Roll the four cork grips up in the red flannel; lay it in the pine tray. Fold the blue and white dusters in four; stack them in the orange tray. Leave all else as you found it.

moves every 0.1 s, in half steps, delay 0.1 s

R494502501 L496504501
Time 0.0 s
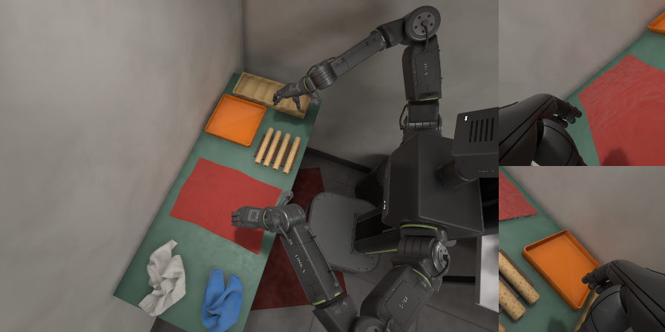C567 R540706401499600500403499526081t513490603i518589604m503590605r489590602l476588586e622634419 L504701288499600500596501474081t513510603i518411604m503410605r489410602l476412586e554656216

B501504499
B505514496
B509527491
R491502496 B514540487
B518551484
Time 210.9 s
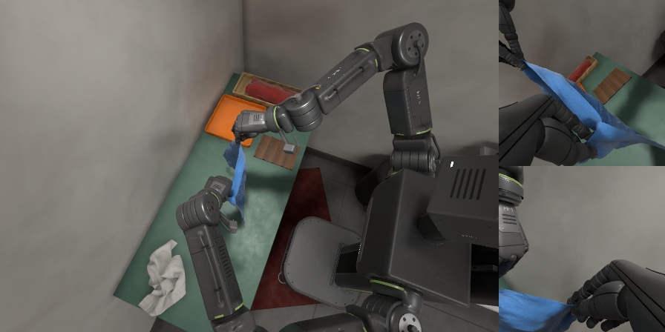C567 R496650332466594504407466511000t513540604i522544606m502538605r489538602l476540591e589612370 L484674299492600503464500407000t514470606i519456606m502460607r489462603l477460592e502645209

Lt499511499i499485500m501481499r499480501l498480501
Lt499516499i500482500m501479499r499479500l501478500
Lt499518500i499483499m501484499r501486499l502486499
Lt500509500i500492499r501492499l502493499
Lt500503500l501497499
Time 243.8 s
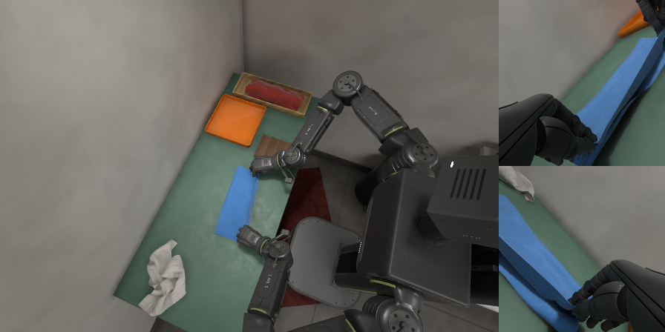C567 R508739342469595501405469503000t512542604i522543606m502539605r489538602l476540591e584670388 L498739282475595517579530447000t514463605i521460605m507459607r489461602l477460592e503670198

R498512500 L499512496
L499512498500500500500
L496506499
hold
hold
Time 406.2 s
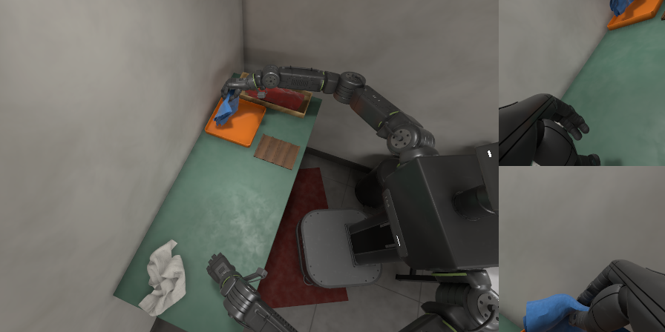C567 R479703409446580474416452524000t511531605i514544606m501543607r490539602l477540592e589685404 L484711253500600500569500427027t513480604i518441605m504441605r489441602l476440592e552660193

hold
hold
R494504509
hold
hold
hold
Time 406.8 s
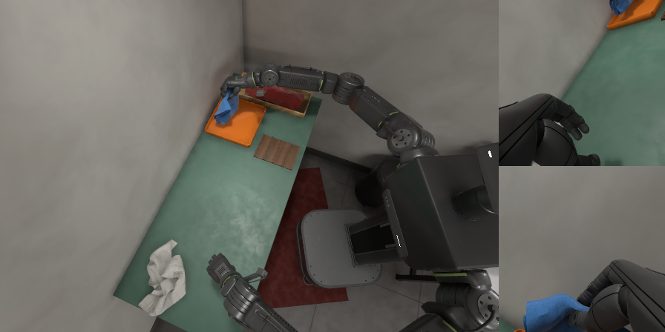C567 R478703410446580475416451525000t511531605i514544606m501543607r490539602l477540592e588686403 L484711253500600500569500427027t513480604i518441605m504441605r489441602l476440592e552660193

hold
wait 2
R492504508
R487508511500502502500
R483512512501502504500
R473518516502502507500
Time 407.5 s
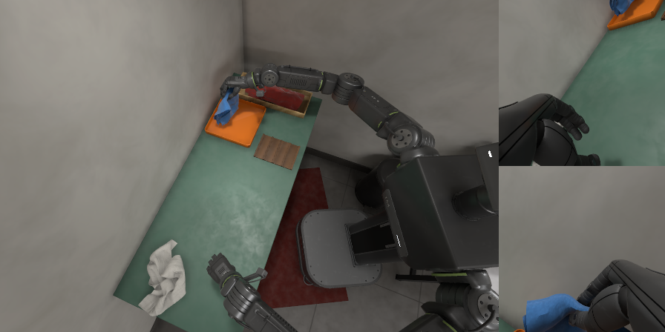C567 R478704410446580475416451525000t511531605i514544606m501543607r490539602l477540592e588686403 L484711253500600500569500427027t513480604i518441605m504441605r489441602l476440592e552660193

R468522521504502509500
R462526521503502511500
R461528523503502511500
R466530520503502511500
R475532519
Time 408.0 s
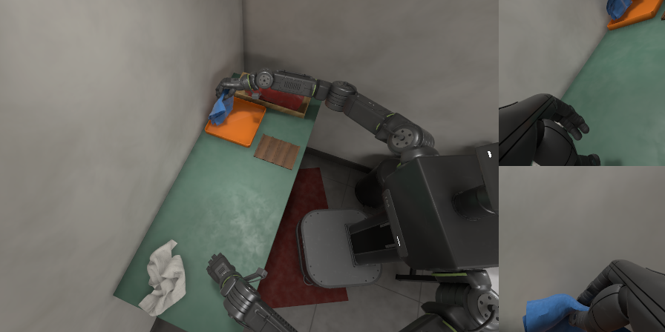C567 R472707412441577476420445523000t511531605i514544606m501543607r490539602l477540592e582691399 L484711253500600500569500427027t513480604i518441605m504441605r489441602l476440592e552660193

R486536515
R495540511
R505542505
R512540501
R519538497
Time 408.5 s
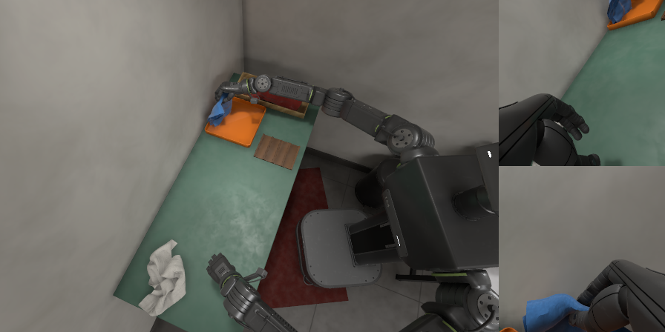C567 R471714413439576477421443523000t511531605i514544606m501543607r490539602l477540592e580696395 L484711253500600500569500427027t513480604i518441605m504441605r489441602l476440592e552660193

R524536496
R528536495
R529536493
R529536491
R531536489
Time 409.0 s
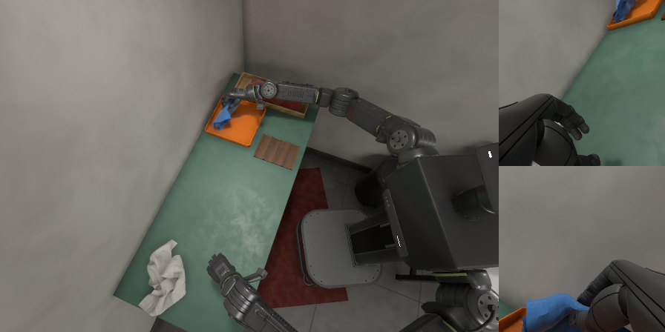C567 R478720411439576478421443523000t511531605i514544606m501543607r490539602l477540592e588698397 L484711253501600500569500427027t513480604i518441605m504441605r489441602l476440592e552660193

R531536489
R531534489500500500500
R532532487
R532532487
R532532485500500502500
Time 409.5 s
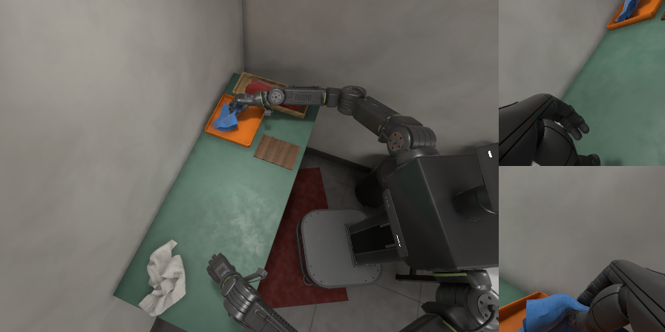C567 R485726407439576478421443523000t511531605i514544606m501543607r490539602l477540592e596699400 L484711253501600500569500427027t513480604i518441605m504441605r489441602l476440592e552660193

R532530485
R532528485499500504500
R531526483501500504500
R531526483501500504500
R531526483501500504500
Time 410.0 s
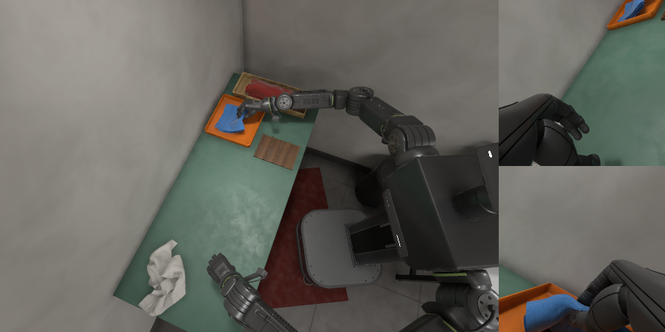C567 R493731404437574478423441523000t511531605i514544606m501543607r490539602l477540592e605701401 L484711253501600500569500427027t513480604i518441605m504441605r489441602l476440592e552660193

R524522485501500504500
R519518488
hold
hold
hold
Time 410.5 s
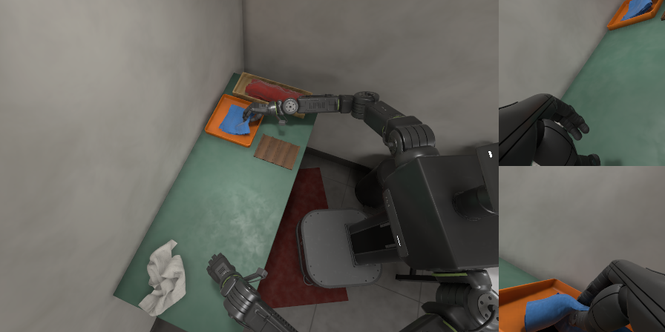C567 R499733402435573478424439522000t511531605i514544606m501543607r490539602l477540592e612705399 L484711253500600500569500427027t513480604i518441605m504441605r489441602l476440592e552660193

hold
hold
hold
R493506496
hold
hold
R493504496
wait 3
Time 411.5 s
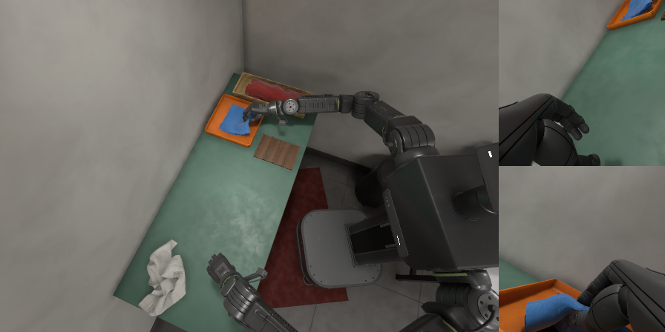C567 R499733402435573478424439522000t511531605i514544606m501543607r490539602l477540592e612704399 L484711253500600500569500427027t513480604i518441605m504441605r489441602l476440592e552660193

R493510496499500498500
R491514496498500493500
R491520496495500488500
R490524498494500484500
R490528498492500482500
R484520500492500482500
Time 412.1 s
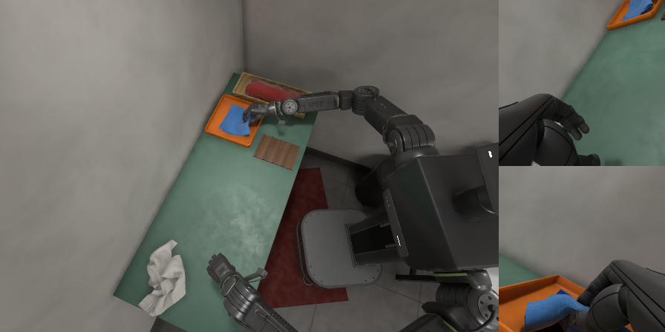C567 R499735402439576477421443523000t511531605i514544606m501543607r490539602l477540592e610699402 L484711253500600500569500427027t513480604i518441605m504441605r489441602l476440592e552660193

R482512500493500486500
R481506502495500488500
hold
hold
hold
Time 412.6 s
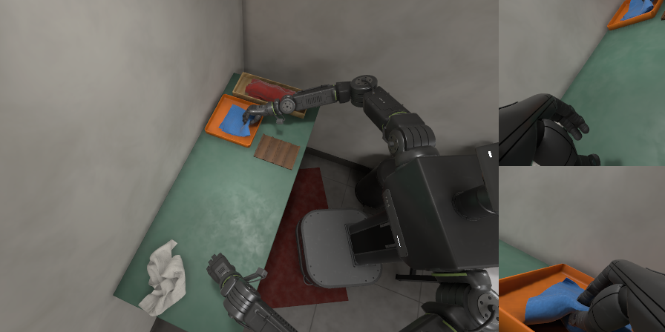C567 R499738402448581473415453524000t511531605i514544606m501543607r490539602l477540592e606691405 L484711253500600500569500427027t513480604i518441605m504441605r489441602l476440592e552660193

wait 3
R480494497
R482498498
R484498498
hold
hold
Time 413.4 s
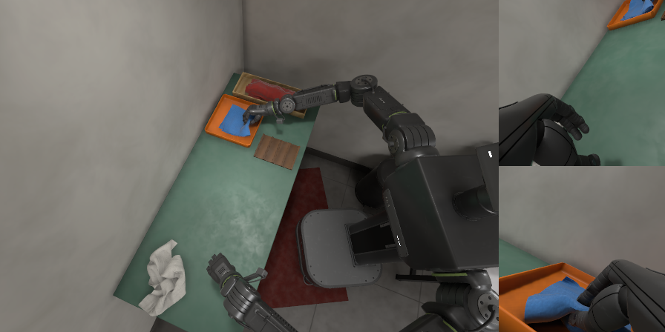C567 R499738402448581473415453525000t511531605i514544606m501543607r490539602l477540592e606691405 L484711253500600500569500427027t513480604i518441605m504441605r489441602l476440592e552660193

hold
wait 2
R482496500500502502500
R484496500502502500500
R485496502t504523491m502492496
Rt503514494i503493497m502498497r500505500l499505501
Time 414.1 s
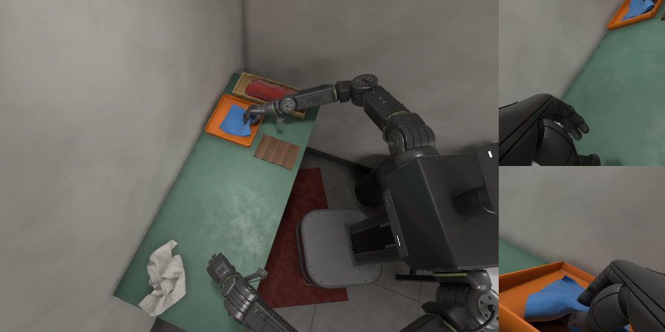C567 R500739403448581474415454525000t511530605i514544606m501543607r490539602l477540592e606691406 L484711253500600500569500427027t513480604i518441605m504441605r489441602l476440592e552660193

Rt502501498i503505500m502508499r500510501l498513501
Rt502493499i502512500m501511499r500512501l501513500e517460514
R478494497500502502500t501491501i501512500m501511499r500508500l500511500e512450517
R478494497i501508499m500506499r500508500l500505499e510444519
R479494495500502502500t500497501i501502500m500502500l500504499e510442519
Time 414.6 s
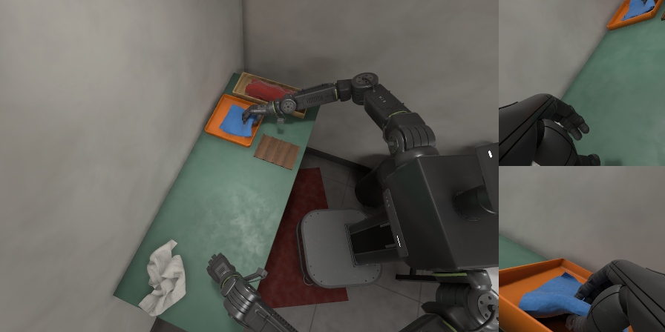C567 R501740403450583475414455524018t513524604i517555606m503555605r490551602l476554592e606689406 L484711253500600500569500427027t513480604i518441605m504441605r489441602l476440592e552660193

R485498501500504500500e509434521
R496508509e513424524
R498504510e510416525
R496492507e506414524
R499484506
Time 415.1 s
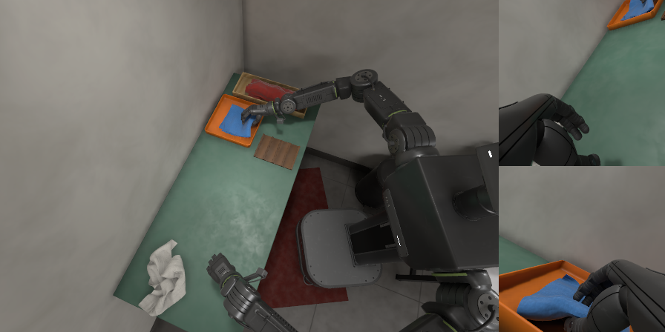C567 R500738402449582474414455525020t513523605i518556606m503556605r490556602l477557591e604686407 L484711253500600500569500427027t513480604i518441605m504441605r489441602l476440592e552660193

R501478504502502499500
R504476499502500499500
R502472492
R500470484504500499500e473340510
R466392479501504513500e440284491
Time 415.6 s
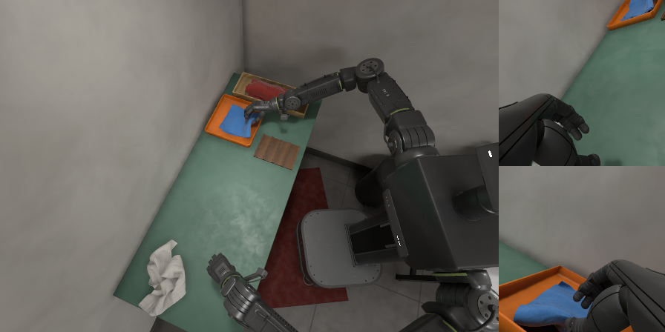C567 R504732403449582474414455524020t513523605i518556606m503556605r490556602l477557591e606676410 L484711253500600500569500427027t513480604i518441605m504441605r489441602l476440592e552660193

R493426478510502500500e421260468
R523460475515500487500e423272452
R544488472518500478500
R540466481516502483500
R526454486513502489500
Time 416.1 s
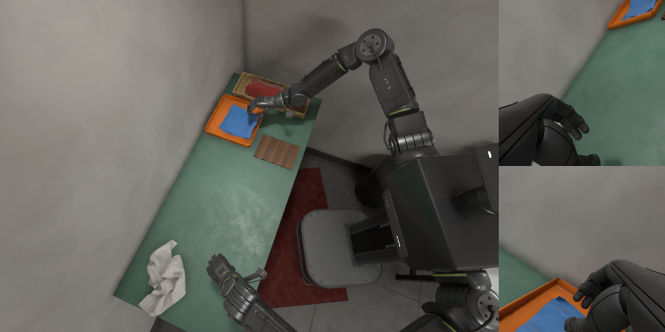C567 R508720399452585480413456522020t513523605i518556606m503555605r490556602l477557591e593643405 L483711253501600500569500427027t513480604i518441605m504441605r489441602l476440592e552660193

R519462490
R508480494505500495500
hold
hold
hold
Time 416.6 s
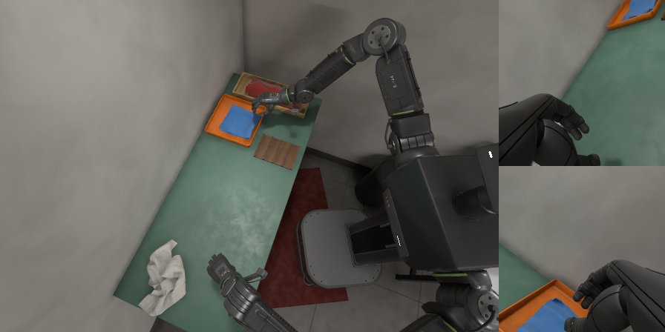C567 R512713398455588485412458521020t513523605i518556606m503555605r490556602l477557591e591629399 L484711253500600500569500427027t513480604i518441605m504441605r489441602l476440592e552660193

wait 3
R491504496
R489502495
hold
hold
R493504496
hold
hold
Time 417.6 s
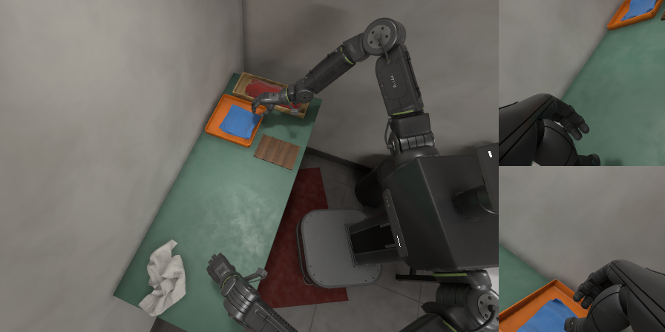C567 R512713398455588485412458521020t513523605i518556606m503555605r490556602l477557591e591628399 L484711253500600500569500427027t513480604i518441605m504441605r489441602l476440592e552660193

B501501498
B504504489
B510509474
B517514457
B524518443
B528521433
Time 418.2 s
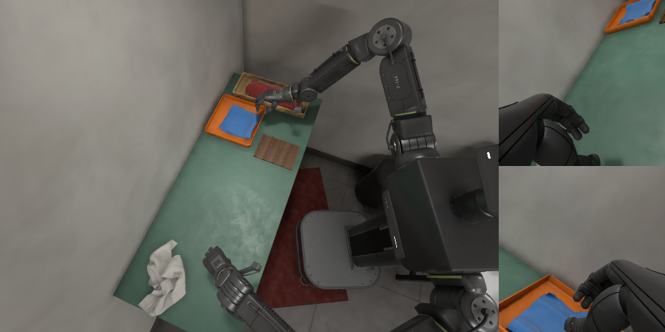C567 R517712402454588488413458527020t513523605i518556606m503555605r490556602l477557591e595628398 L479711260500600500564500423027t513480604i518441605m504441605r489441602l476440592e543660195

B530523427
B533522422
B532520427
L505496481 B525519439
R504496493 L505498495 B518516452
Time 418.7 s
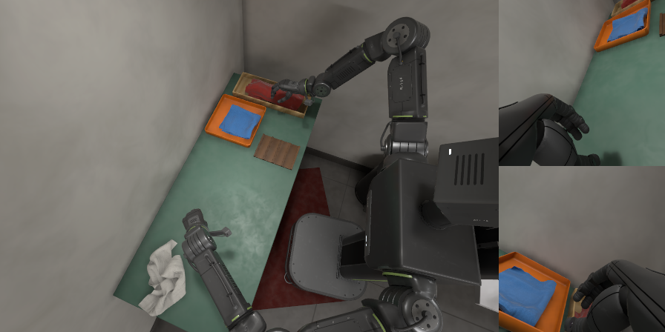C567 R533713418453588499422459547020t513523605i518556606m503555605r490556602l477557591e610625392 L461712289501600500543500410027t513480604i518441605m504441605r489441602l476440592e510659206

L503502505 B511511467
B506506485
L511498505
hold
R506502499
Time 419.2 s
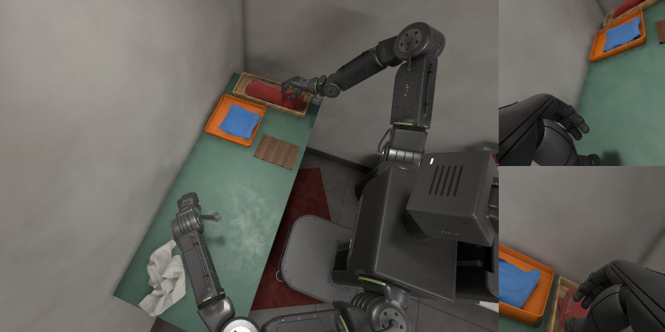C567 R542713421453588505428459555020t513523605i518556606m503555605r490556602l477557591e619625388 L457712300501600500533500406027t513480604i518441605m504441605r489441602l476440592e498657213

hold
hold
hold
hold
hold
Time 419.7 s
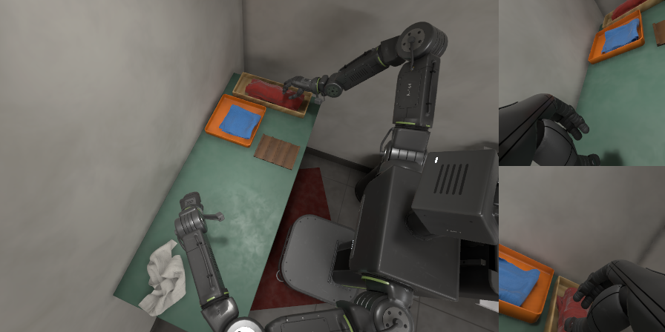C567 R543713421453588504428458555020t513523605i518556606m503555605r490556602l477557591e619625388 L459711300501600500533500406027t513480604i518441605m504441605r489441602l476440592e498658212

hold
R495498488496496501500t500497500i500503500m500503500r500503500l500504500 L495504495
R491494479491492502500t500492500i500508500m500509500r500509500l500508500 L490506489500498500500
R487486462485486502500 L484508482502494500500
R481480450479482503500l500505500 L481508477502492500500
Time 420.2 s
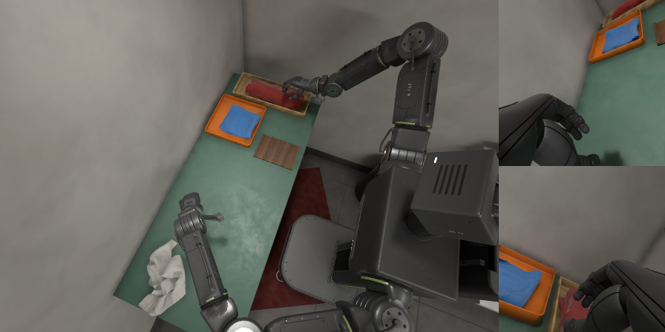C567 R543712420452588502427459555027t513520605i518559606m503559605r490559602l477561591e620625388 L458711300501600500534500406027t513480604i518441605m504441605r489441602l476440592e498658212

R479476441476480504500 L478510474504492501500
R478474439474478506500 L478510472502492500500
R478474439474478506500 L476510473502492500500
R477476441474478506500 L476510473501492502500
R478476439474478506500 L476510473503492503500
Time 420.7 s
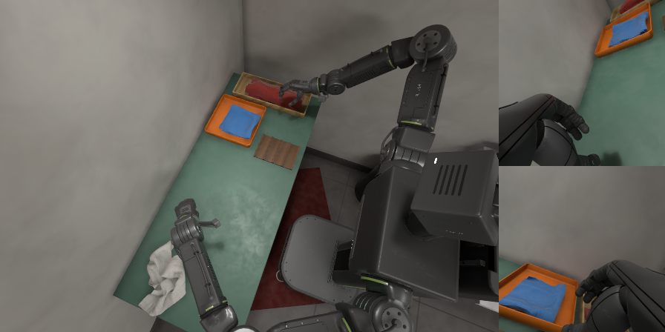C567 R540707409451585481421465550036t513515605i518564606m503564605r490565602l477566591e629628388 L455712295500600502539501408027t513480604i518441605m504441605r489441602l476440592e499659208

R478476437474478506500 L476510471503492503500
R479476435474476506500 L476510471504492501500
R478478437474476504500 L476510471502492500500
R478478437472476503500 L476510473502492500500
R478478439472478503500 L478510474502494500500
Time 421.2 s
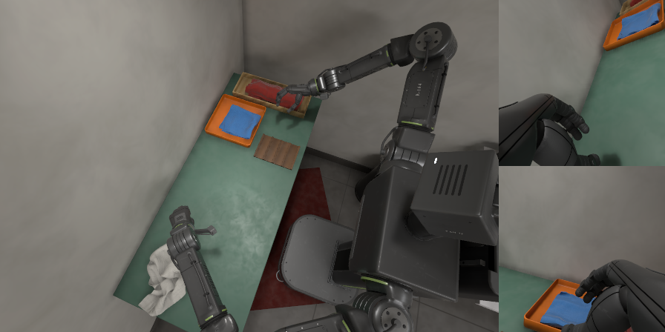C567 R536701396452578459415470543036t513515605i518564606m503564605r490565602l477566591e625624387 L451714289498600504544504410027t513480604i518441605m504441605r489441602l476440592e499660205

R475482436470478505500e460480494 L478510474502492500500
R473486434468480504500e461490499 L478512472502492500500
R468494430465482502500e462500505 L476516473500490500500
R462498427463486501500e465510510 L475520475500490500500
R460504426461486499500 L475520475500490500500
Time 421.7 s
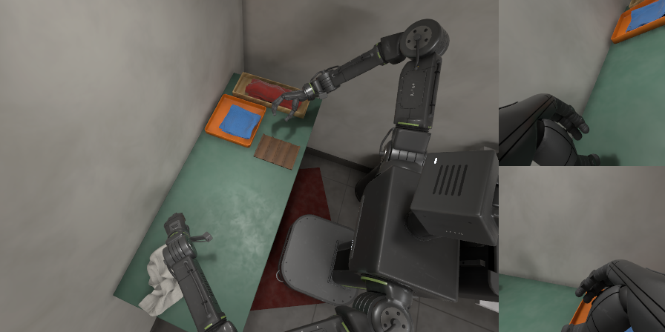C567 R532696382458565437409476535036t513515605i518564606m503564605r490565602l477566591e617622387 L446715284498600505549505413027t513480604i518441605m504441605r489441602l476440592e500661202

R459504424461488499500 L475522475500490500500
R459504424461488499500 L476522473498490500500e500492500
R459504424461488501500 L478522474498490500500
R459506424459488500500 L477520476498490500500
R459506424459486498500e452532513 L477520476500490498500
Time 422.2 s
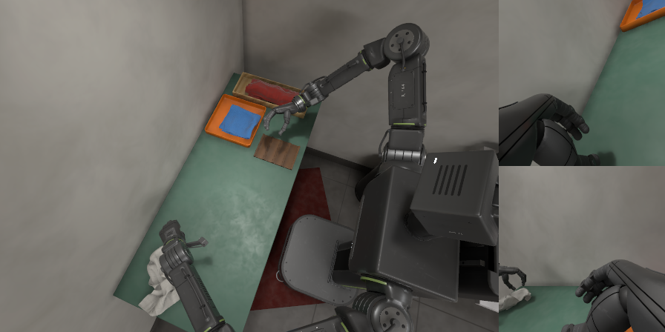C567 R525696366466546418406487532036t513515605i518564606m503564605r490565602l477566591e609628390 L442719279497600504555505417027t513480604i518441605m504441605r489441602l476440592e500662201

R459506422459486498500e446530509 L475522475500490498500
R459506422461488499500e443532506 L475522475500488500500
R458506422461488499500e439534504 L476522473500488500500
R459506424463488499500e438534499 L477520476498490500500
R464506436467490500500e445530497 L481518479498492500500
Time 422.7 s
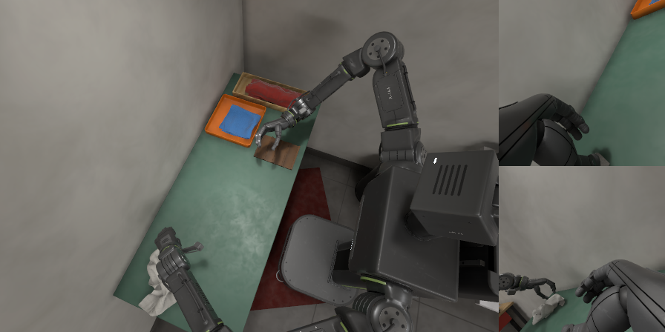C567 R517695350475520405403496525036t513515605i518564606m503564605r490565602l477566591e597636392 L438722274497600503561504421027t513480604i518441605m504441605r489441602l476440592e500663201

R472506448473492500500 L483514484498494500500
R481504469484496500500 L488510491500496500500
hold
hold
hold
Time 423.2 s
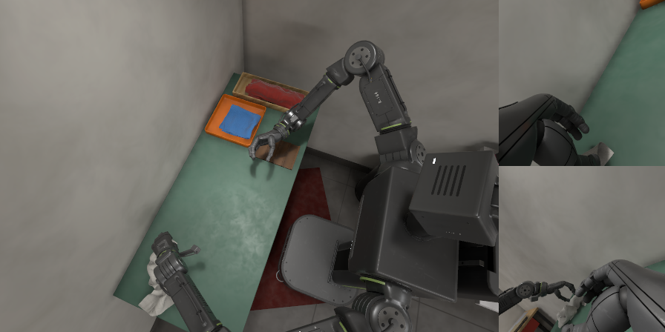C567 R512695340480504402402500520036t513515605i518564606m503564605r490565602l477566591e588641392 L435725271498600503565504424027t513480604i518441605m504441605r489441602l476440592e500664200

hold
L494510499t500506500i500494500m500494500r500493500l501493500
L490518500500498500500t500507500
L483526502
L481534503502496500500
L478538505502496500500
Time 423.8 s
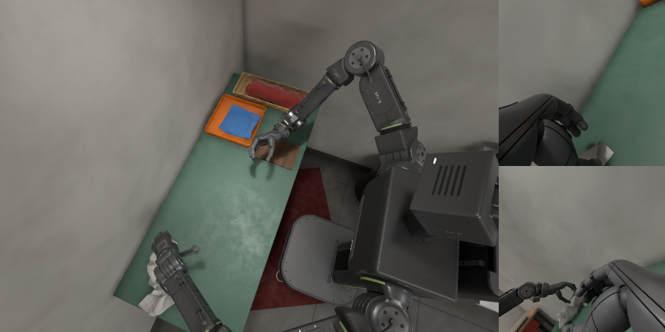C567 R513695340480503402402500520036t513515605i518564606m503564605r490565602l477566591e588641392 L434726271498600503565504424038t513486604i518435605m504435605r489435602l477433592e500665202

L478540505502496500500
L478540505502496500500
L480538505502496500500
L482536506501496502500
L484534504
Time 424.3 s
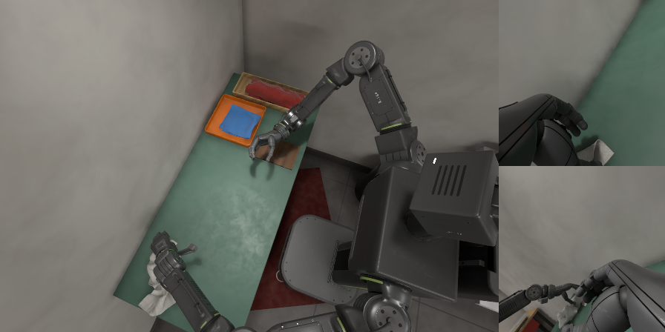C567 R512695340480504402402500520036t513515605i518564606m503564605r490565602l477566591e588641392 L431733273497600504567505426040t513487604i518435605m504435605r489434602l477433592e499671206

L484532506500496500500
L486528507
L485524509
L485522509
L485520509
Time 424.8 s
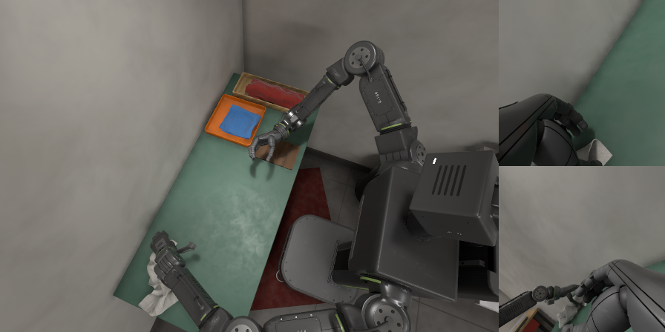C567 R512695340480504402402500520036t513515605i518564606m503564605r490565602l477566591e588641392 L428739274497600504569505428040t513487604i518435605m504435605r489434602l477433592e499675211

L485520509
L485516509
L488514505
L491510504
L494508501
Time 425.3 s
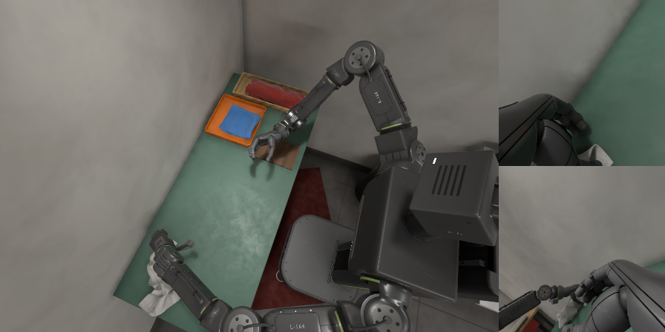C567 R512695340480504402402500520036t513515605i518564606m503564605r490565602l477566591e588641392 L426742276497600504569505428040t513487604i518435605m504435605r489434602l477433592e499678215

hold
hold
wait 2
L496508499
L496510499
L496512499
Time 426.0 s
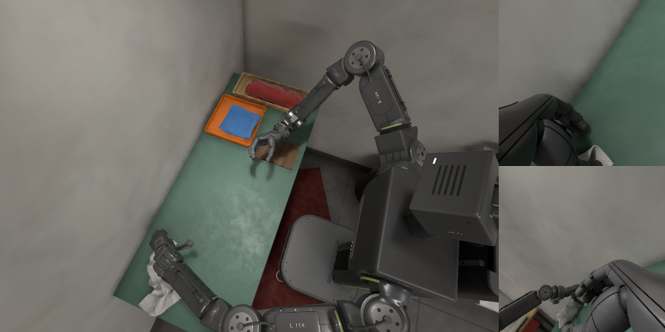C567 R512695340480503402402500520036t513515605i518564606m503564605r490565602l477566591e588641392 L426742276497600504569505428040t513487604i518435605m504435605r489434602l477433592e499678216

L496512501
L496512501
hold
L496512499
hold
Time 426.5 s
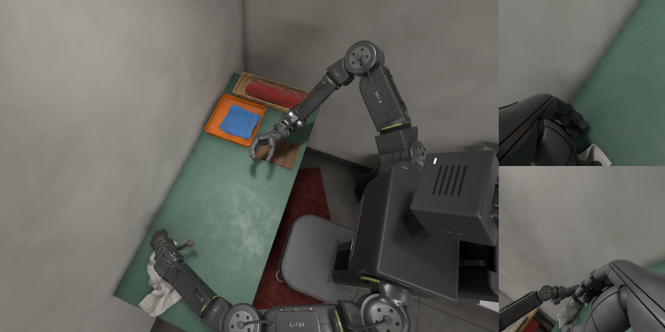C567 R513695340480503402402500520036t513515605i518564606m503564605r490565602l477566591e588641392 L426743276497600504569505428040t512487604i518435605m504435605r489434602l477433592e499679216

Lt501499501
L496510499
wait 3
Lt501494500i500505500m500505500r500505500l500505500
hold
L494510499i500505500m500505500r500505500l500505500
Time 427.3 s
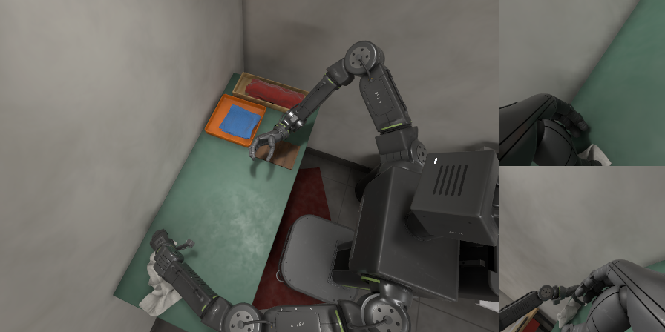C567 R513695340480503402402500520036t513515605i518564606m503564605r490565602l477566591e588641392 L426743276497600504569505428036t512486605i518437605m504438605r489437602l477435592e499679217

Lt501494500i500505500m500505500r500505500l500505500
Li500505500m500505500r500505500l500505500
Lt500494500i500505500m500505500r500505500l500505500
Lt500493499i500505500m500505500r500505500l500505500
Lt500493499i500505500m500505500r500505500l500505500
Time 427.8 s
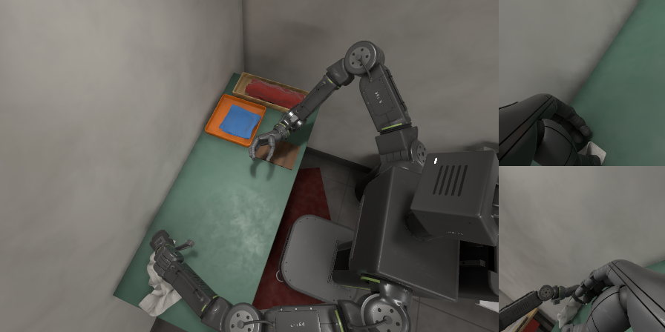C567 R513695340480503402402500520036t513515605i518564606m503564605r490565602l477566591e588641392 L426743276497600504569505428022t512480605i518445605m504445605r489444602l477443592e499679217

Lt500494500i500506500m500505500r500505500l500505500
Li500506500m500505500r500505500l500505500
Lt500496500i500506500m500505500r500505500l500505500
Lt501494500i500506500m500505500r500506500l500505500
Lt501494500i500506500m500505500r500506500l500505500
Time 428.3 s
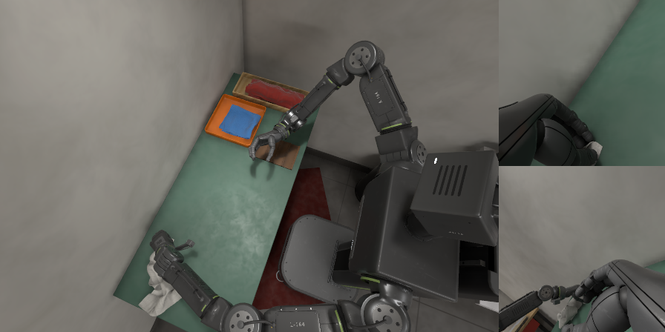C567 R513695340480503402402500520036t513515605i518564606m503564605r490565602l477566591e588641392 L426743276497600504569505428008t512473605i518454606m504453605r489452602l477451592e499679217

Lt500494500i500507499m500505500r500506500l500505500
L496510499t500493500i500506498m500505500r500506500l500505500
Lt500493500m500505500l500505500
Lt501492498m500502499
Lt502483494i499507497m500505497
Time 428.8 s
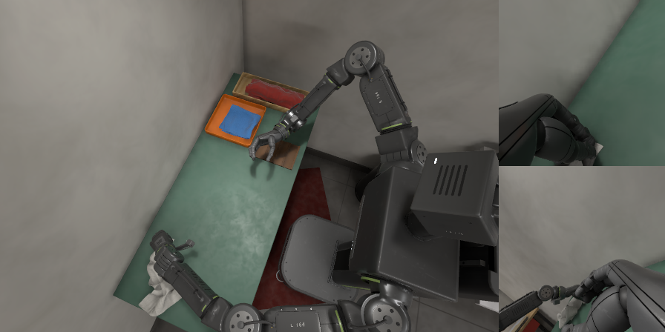C567 R513695340480503402402500520036t513515605i518564606m503564605r490565602l477566591e588641392 L426743276497600504569505428000t512468606i518460605m504458607r489461603l476459592e499679216

Lt503476489i498511495m500508496
Lt503476489i498512495m501508496
hold
Lm502508496
L496510499
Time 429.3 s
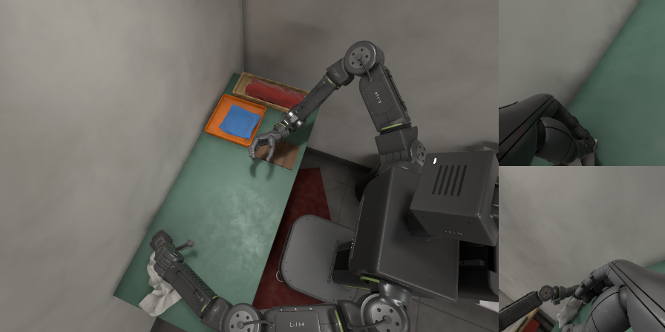C567 R512695340480504402402500520036t513515605i518564606m503564605r490565602l477566591e588641392 L426743276497600504569505428000t512464604i518461605m504458606r489461603l476460592e499679216

hold
Li498513494
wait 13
L496502499
L498500500
L500492500
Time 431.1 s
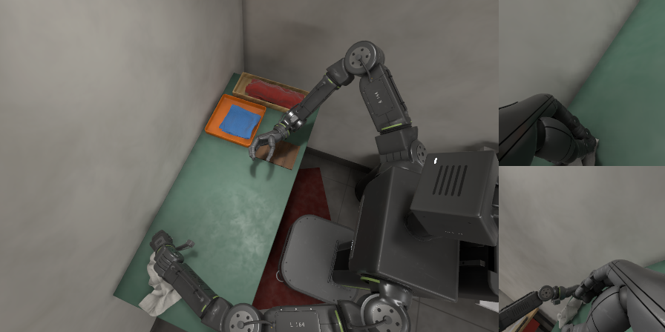C567 R513695340480504402402500520036t513515605i518564606m503564605r490565602l477566591e588641392 L426743276497600504569505428000t512464604i519461604m505458606r489461603l476460592e499679216

L502482500
L504472501501502502500
L504464501
L508456502503500503500
L512450501503500503500
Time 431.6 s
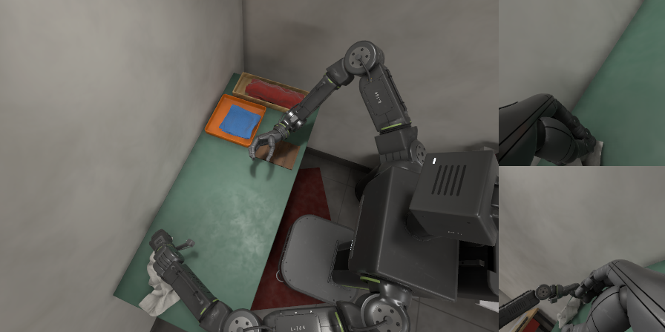C567 R513695340480503402402500520036t513515605i518564606m503564605r490565602l477566591e588641392 L427739276496600504568506427000t512464604i519461604m505458607r489461603l476460592e499676213

L514446501503500503500
L516446500503500503500
L514454501504500501500e502456476
L510464500504500501500
L504480501
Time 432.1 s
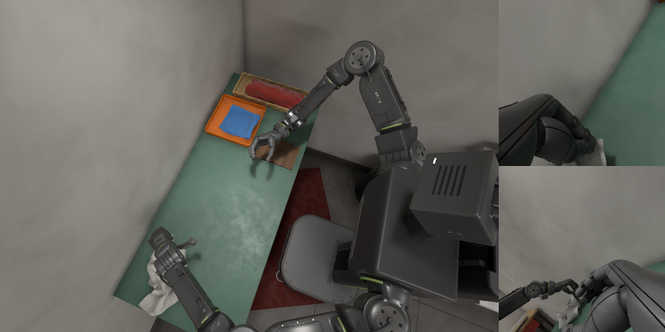C567 R513695340480503402402500520036t513515605i518564606m503564605r490565602l477566591e588641392 L430727277493600506569509428000t512464604i519461604m505458607r489461603l476460592e499668206

L500492500
hold
hold
hold
L504486501502500500500
L512466501503500503500
